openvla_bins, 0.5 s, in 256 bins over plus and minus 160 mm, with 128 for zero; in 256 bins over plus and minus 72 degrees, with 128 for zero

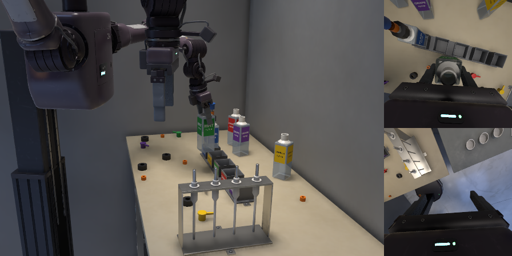R -55 -42 762, -1 96 30, -8 29 -95, 110. L 56 -34 1509, 23 90 38, 38 28 -88, 59. Base. Camera 634, 1 -96 -29

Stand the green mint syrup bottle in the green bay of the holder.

128 128 128 128 128 128 255 185 149 107 128 142 132 123 128 128 128
